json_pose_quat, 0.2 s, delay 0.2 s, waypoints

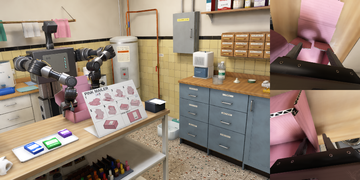R 476 -117 42, -48 1 -88, -1 -100 -1, 50. L 519 117 84, -1 -1 -100, 100 -1 -1, 84. Base. Camera 1968 -767 643, -72 64 -28, 68 73 -5
{"right": {"position": [0.476, -0.117, 0.042], "rotation": [0.006, -0.969, 0.004, 0.247], "gripper": 0.050}, "left": {"position": [0.519, 0.117, 0.084], "rotation": [0.001, 0.711, 0.703, -0.007], "gripper": 0.084}, "base": [0.000, 0.000, 0.000]}

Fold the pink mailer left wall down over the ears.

{"right": {"position": [0.479, -0.120, 0.040], "rotation": [0.003, -0.968, 0.004, 0.249], "gripper": 0.010}, "left": {"position": [0.519, 0.120, 0.071], "rotation": [-0.012, 0.711, 0.703, -0.015]}, "base": [0.000, 0.000, 0.001]}
